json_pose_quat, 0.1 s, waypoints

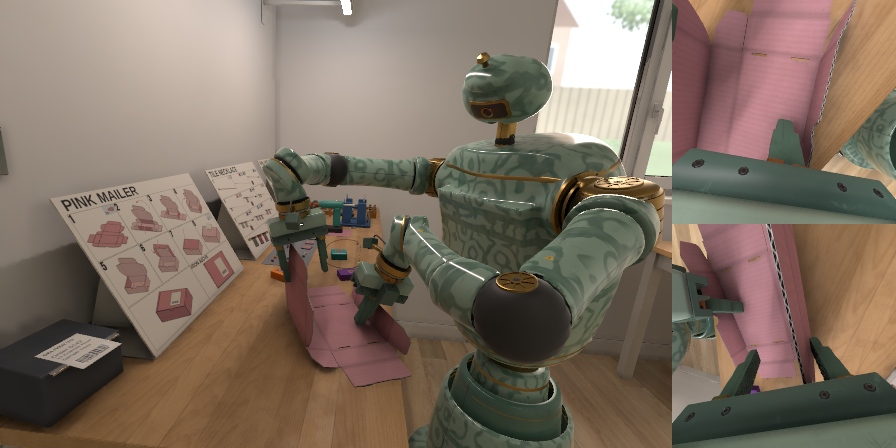R 534 -51 105, -20 0 -98, 98 3 -20, 70. L 428 11 16, 30 -28 -91, -95 -3 -30, 0. Base. Camera 684 625 377, -29 -93 -24, -96 29 5
{"right": {"position": [0.534, -0.051, 0.105], "rotation": [0.072, -0.694, -0.712, 0.071], "gripper": 0.070}, "left": {"position": [0.428, 0.011, 0.016], "rotation": [0.010, -0.685, 0.698, -0.209], "gripper": 0.000}, "base": [0.000, 0.000, 0.000]}

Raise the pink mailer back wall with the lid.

{"right": {"position": [0.567, -0.048, 0.099], "rotation": [0.072, -0.699, -0.708, 0.069], "gripper": 0.030}, "left": {"position": [0.429, 0.010, 0.011], "rotation": [0.004, -0.686, 0.699, -0.203]}}
